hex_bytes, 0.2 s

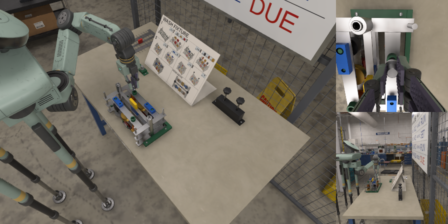R -165 789 725, 3 100 -3, 77 0 64, 14. Base. Camera 958, 0 81 58, 100 0 0

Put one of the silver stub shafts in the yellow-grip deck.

82E7FD7F3807726800F03800800800
